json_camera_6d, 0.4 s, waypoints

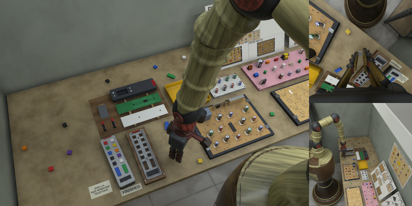R 82 180 978, -3 59 81, -50 69 -52, 15. Base. Camera 957, 2 -60 -80
{"arm": {"position": [0.082, 0.180, 0.978], "rotation": [0.868, 0.415, -0.273, -0.497, 0.693, -0.522], "gripper": 0.015}, "base": [0.000, 0.000, 0.000]}

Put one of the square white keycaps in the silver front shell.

{"arm": {"position": [-0.006, 0.122, 0.990], "rotation": [0.621, 0.640, -0.452, -0.783, 0.492, -0.380], "gripper": 0.012}, "base": [0.000, 0.000, 0.000]}
